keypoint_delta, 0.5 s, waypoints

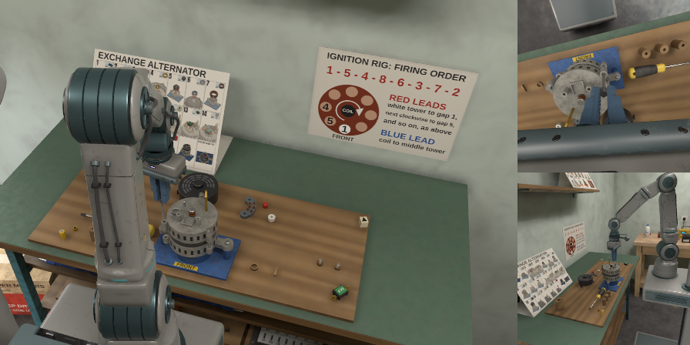R -179 857 867, 0 100 0, -92 0 39, 9. Base. Camera 1087, 3 67 74, 100 -4 0

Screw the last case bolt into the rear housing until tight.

R500512500492500503508500497 B500500500
